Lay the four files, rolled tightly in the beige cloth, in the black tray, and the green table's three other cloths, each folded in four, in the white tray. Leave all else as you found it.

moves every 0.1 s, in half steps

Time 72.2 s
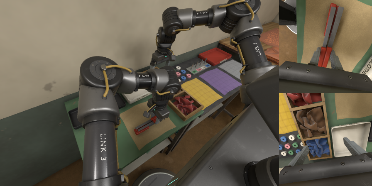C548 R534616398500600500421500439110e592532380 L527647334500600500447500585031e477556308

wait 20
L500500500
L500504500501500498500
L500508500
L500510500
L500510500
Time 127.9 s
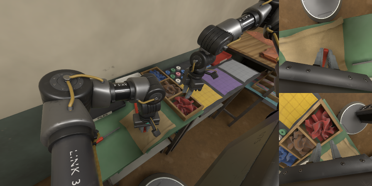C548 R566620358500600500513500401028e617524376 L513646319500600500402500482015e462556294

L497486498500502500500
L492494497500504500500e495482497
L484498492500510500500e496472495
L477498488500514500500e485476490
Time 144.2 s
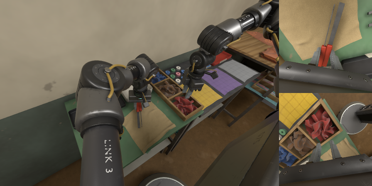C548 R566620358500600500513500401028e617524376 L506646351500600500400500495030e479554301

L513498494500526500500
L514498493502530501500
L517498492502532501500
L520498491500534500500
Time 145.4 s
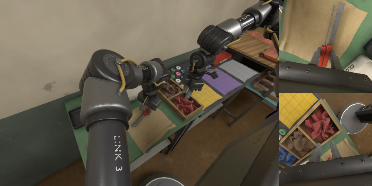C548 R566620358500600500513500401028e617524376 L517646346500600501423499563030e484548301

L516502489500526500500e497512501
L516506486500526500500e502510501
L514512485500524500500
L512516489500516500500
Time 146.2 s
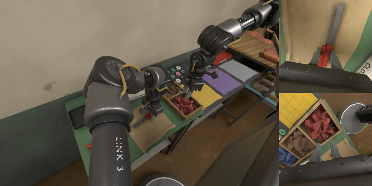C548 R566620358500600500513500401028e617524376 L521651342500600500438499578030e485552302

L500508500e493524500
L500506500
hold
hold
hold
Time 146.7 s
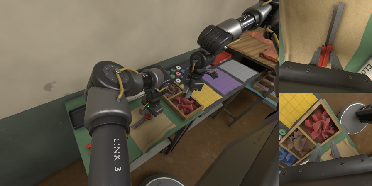C548 R566620358500600500513500401028e617524376 L521652342500600501437499578030e484555302

hold
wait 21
L501500498498500499508
hold
L500500500500500500510
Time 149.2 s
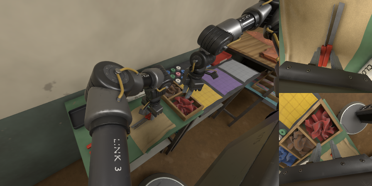C548 R566620358500600500513500401028e617524376 L521652342500600500437500578030e484555302

hold
L500496500
L498488499
L498478499500500500503
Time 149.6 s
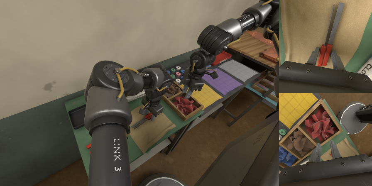C548 R566620358500600500513500401028e617524376 L521651342500600500437500578040e484554302

L497468498
L495462497
L493468496
L488480492500500500506
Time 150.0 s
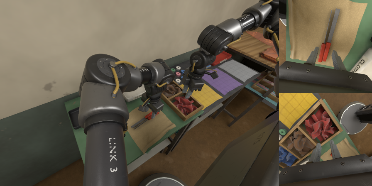C548 R566620357500600500513500401028e617524376 L520644342500600500437500578043e482550301

L476490485
L461496475
L444500464
L432500454498500499505e426488472
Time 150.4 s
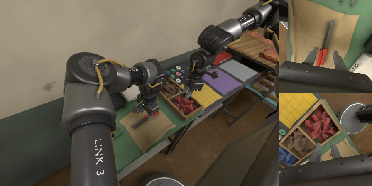C548 R566621358500600500513500401028e617524376 L513643337500600500437500578049e473548298

L420500447498502499500e415484462
L412498441500502500503e410488455
L408498439e412488448
L407498438500502500503
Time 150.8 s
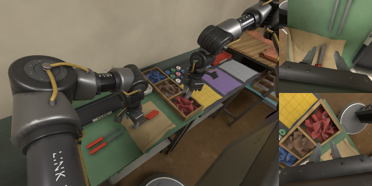C548 R566620358500600500513500401028e617524376 L495643325500600501438500578057e454545289

L408500436
L409500437498502499503
L417500444
L424500452499500502503e447492445
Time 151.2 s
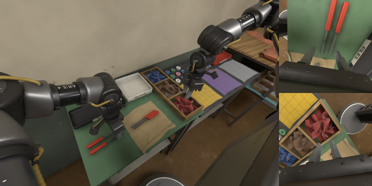C548 R566620357500600500513500401028e617524376 L476643313501600500439500579063e437544275

L438500460499500502500e459490453
L451500469e468496461
L463508476e476502471
L473514483
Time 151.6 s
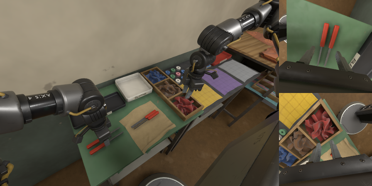C548 R566620357500600500513500401028e617524376 L464643306500600500439500579066e429543267

L481522488
L487528491
L493530496
L498526499
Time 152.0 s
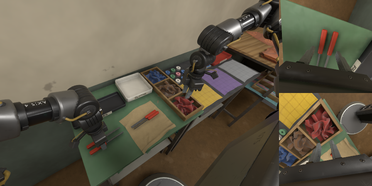C548 R566620357500600500513500401028e617524376 L461649304500600500439500579066e427547265

L500520500
L502516501
hold
hold
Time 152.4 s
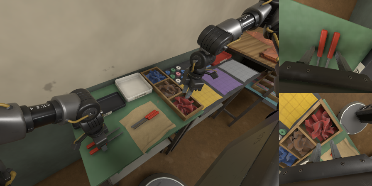C548 R566620357500600500513500401028e617524376 L462652304500600500439500579066e428550266

hold
L498500499500500500476
hold
hold
hold
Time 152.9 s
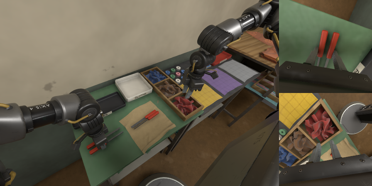C548 R566620357500600500513500401028e617524376 L461652304500600500439500579042e427550266

L501500498500500500476
hold
hold
L500500500
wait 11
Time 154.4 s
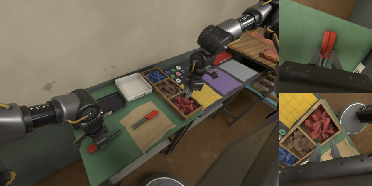C548 R566620357500600500513500401028e617524376 L461652304500600500439500579031e427550266

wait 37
L502490501
L502480501
L503468502
L505462503
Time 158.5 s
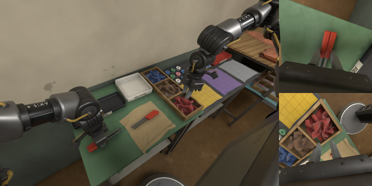C548 R566620358500600500513500401028e617524376 L462649304500600500439500579031e427547265

L507462504
L511472505
L520484513
L534492522
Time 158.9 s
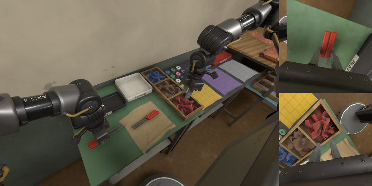C548 R566620357500600500513500401028e617524376 L464643306500600500439500579031e429543266

L551496532e535492541
L568496541
L582496550500498500500
L589496554
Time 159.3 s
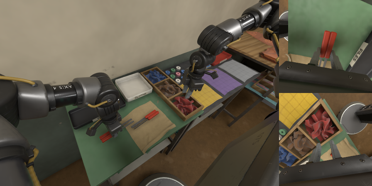C548 R566620357500600500513500401028e618524376 L478642314500600500439500579031e439543277

L589498557
L589498557502498501500e582502562
L585498552
L577498547
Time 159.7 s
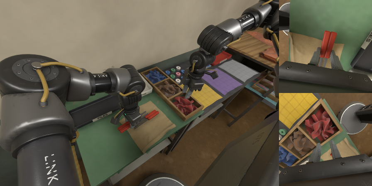C548 R566620358500600500513500401028e617524376 L497642326499600500438500578031e456544290

L558498535501500498500
L543500525
L529508518
L519514512
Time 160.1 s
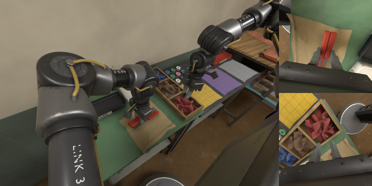C548 R566620357500600500513500401028e617524376 L507642332500600500438500578031e465546295

L513516506
L508514505
L505510503
hold
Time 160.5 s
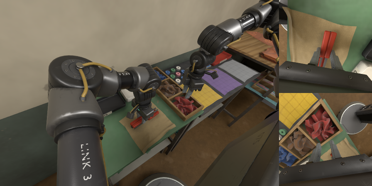C548 R566620358500600500513500401028e617524376 L509645333500600500438500578031e468549297

hold
hold
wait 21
L500502500495498497500
L500504500490498494500
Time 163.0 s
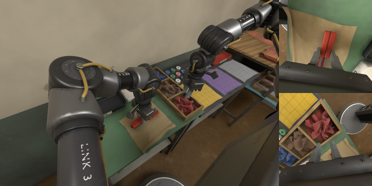C548 R566620357500600500513500401028e617524376 L509646333501600499437501578031e468549297

L498506499484500488500
L498506499481500485500
L498506499483500486500
L500506500488500490500
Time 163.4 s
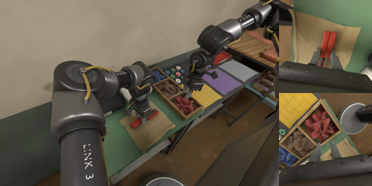C548 R566620358500600500513500401028e617524376 L509647333510599486438517577031e468553297

hold
L500500500498500499500
hold
hold
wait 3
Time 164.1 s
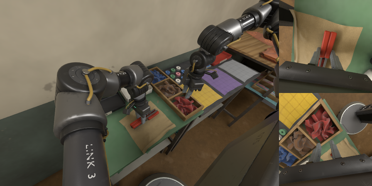C548 R566620358500600500513500401028e617524376 L509648333512598484438520576031e469554297

L501502498
hold
L498504499
hold
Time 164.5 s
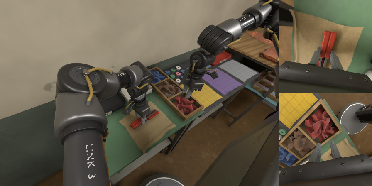C548 R566620357500600500513500401028e617524376 L509648333512598484438520576031e469554297

L500504500498500499500
L500504500
L501504498
L501504498
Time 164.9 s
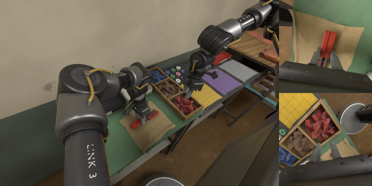C548 R566620358500600500513500401028e617524376 L509649333513598483439521576031e469555297

L501504498
L498504499
L500500500500500500500
hold
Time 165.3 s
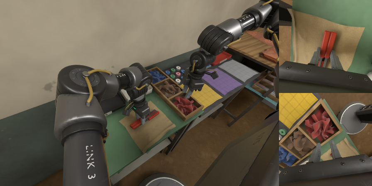C548 R566620357500600500513500401028e617524376 L509650333513598484439521576031e468555297

hold
hold
hold
hold
hold
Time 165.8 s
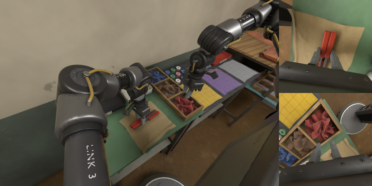C548 R566620357500600500513500401028e617524376 L509650333513598484439521576031e469555297

L498500499499500502500
hold
hold
hold
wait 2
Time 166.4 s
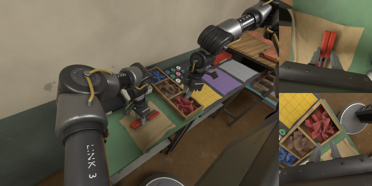C548 R566620357500600500513500401028e617524376 L509650333513598483438521576031e469555297

L501498498
hold
hold
L500500500
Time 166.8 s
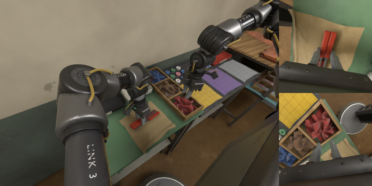C548 R566620357500600500513500401028e617524376 L509649333512598483438521576031e469555298

hold
hold
hold
hold
hold
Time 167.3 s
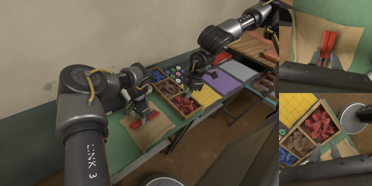C548 R566620357500600500513500401028e617524376 L509650333512598483438521576031e469555298

hold
hold
hold
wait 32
L500500500500500500506
